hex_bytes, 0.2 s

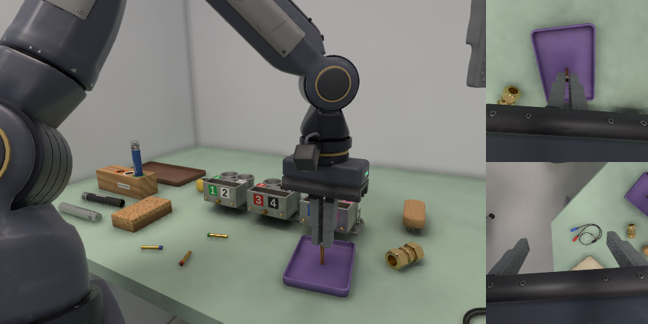R 185 6 178, 0 100 0, -27 0 96, 110. L 109 243 439, 0 100 0, -84 0 55, 6. Camera 294, -1 27 96, 100 4 0

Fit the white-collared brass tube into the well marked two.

8008008008008008000008057FD7BD800800800FFF
